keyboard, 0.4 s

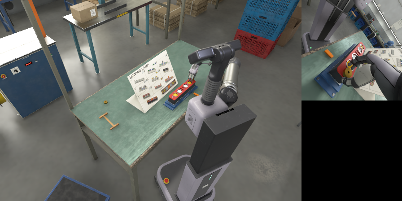R 342 1017 1176, 0 100 -1, -63 -1 -78, 34, tips 12 16 104, 20 63 105, 5 62 105, -8 34 56. Base. Camera 1915, 1 74 68, 100 -1 0

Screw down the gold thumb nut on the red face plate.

> x14 thumb 0 7 0 index 0 -10 0 middle 1 -9 0
